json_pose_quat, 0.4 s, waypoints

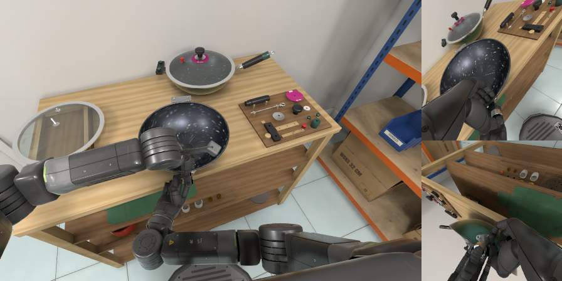R 387 20 70, 87 -30 40, 36 -18 -91, 0, tips 13 38 106, 23 54 108, 6 45 76, -10 41 67, -22 40 61. L 368 -3 90, -23 -7 -97, -96 17 22, 43, tips 15 -17 124, 21 -77 125, 4 -72 125, -12 -72 122, -27 -71 109. Base. Head -10 52. Camera 65 -12 631, 60 -11 -79, -17 -98 0
{"right": {"position": [0.387, 0.020, 0.070], "rotation": [0.468, -0.330, 0.437, -0.694], "gripper": 0.000, "thumb": [0.013, 0.038, 0.106], "index": [0.023, 0.054, 0.108], "middle": [0.006, 0.045, 0.076], "ring": [-0.010, 0.041, 0.067], "little": [-0.022, 0.040, 0.061]}, "left": {"position": [0.368, -0.003, 0.090], "rotation": [0.110, 0.642, -0.757, -0.049], "gripper": 0.043, "thumb": [0.015, -0.017, 0.124], "index": [0.021, -0.077, 0.125], "middle": [0.004, -0.072, 0.125], "ring": [-0.012, -0.072, 0.122], "little": [-0.027, -0.071, 0.109]}, "base": [0.000, 0.000, 0.000], "head": [-0.174, 0.909]}

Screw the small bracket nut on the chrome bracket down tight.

{"right": {"position": [0.388, 0.020, 0.071], "rotation": [0.468, -0.329, 0.437, -0.694], "thumb": [0.019, 0.039, 0.104], "index": [0.020, 0.052, 0.106], "little": [-0.022, 0.040, 0.060]}, "left": {"position": [0.367, -0.003, 0.089], "rotation": [0.111, 0.642, -0.757, -0.050], "gripper": 0.028, "thumb": [0.015, -0.029, 0.123], "index": [0.021, -0.072, 0.125], "middle": [0.004, -0.068, 0.125], "ring": [-0.012, -0.070, 0.122]}}
